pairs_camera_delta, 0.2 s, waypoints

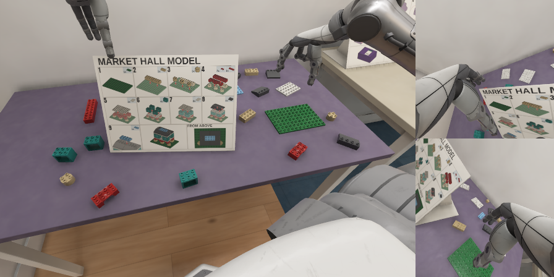R 261 -194 589, 1 66 75, -57 -61 55, 90, tips 10 -1 134, 26 103 137, 6 106 135, -11 44 71. L -252 -240 491, 0 66 75, 54 63 -55, 104, tips 9 10 133, 25 -112 135, 6 -113 135, -11 -113 131. Base. Camera 535, 0 -66 -75

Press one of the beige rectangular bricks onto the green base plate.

R: position x=-56 y=+37 z=+74 rotation rx=+0.4 ry=-2.3 rz=-1.7 grip=-28 thumb thumb_x=+3 thumb_y=+17 thumb_z=+0 index index_x=+0 index_y=-12 index_z=-2 middle middle_x=+0 middle_y=-18 middle_z=+0 ring ring_x=+0 ring_y=+0 ring_z=+1 | L: position x=+0 y=+0 z=+0
